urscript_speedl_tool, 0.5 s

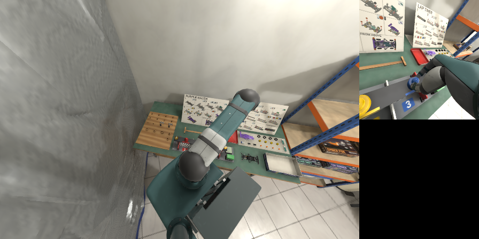R 293 908 417, -14 97 21, 89 3 45, 8, tips 16 31 124, 15 63 126, 7 45 65. Base. Camera 1053, 0 81 59, 100 0 0

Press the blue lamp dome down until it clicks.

speedl(in_tool([0.000, 0.000, 0.000, 0.00, 0.00, 0.00]), a=5)
rq_move(214)
set_thumb([0.000, -0.012, 0.000])
set_index([0.000, 0.013, 0.000])
set_middle([0.000, -0.005, 0.010])
set_base([0.000, 0.000, 0.000])
